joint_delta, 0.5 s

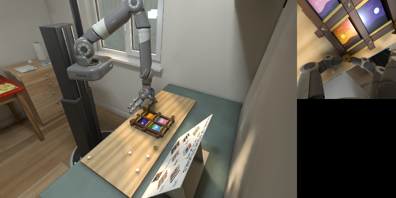R joints -19 48 -16 128 66 15 86, 444 19 63, 0 0 -100, -88 -47 0, 24, tips 0 -24 158, 30 125 157, 0 23 160, -30 125 156. Torso joints 885. Base. Camera 622 -885 729, -15 83 -54, 98 19 1

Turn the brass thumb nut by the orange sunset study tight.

R590487593497248435125501t500499500i500500500m500500500r500500500 B500500500
